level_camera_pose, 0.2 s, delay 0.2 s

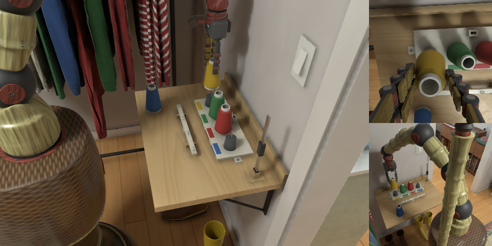R 102 588 970, 0 100 0, 21 0 -98, 47. Base. Camera 786, 0 67 74, 100 0 0
R526647492500600500521500402047 B500500500

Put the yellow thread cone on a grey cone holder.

R526648493501600501521500402039
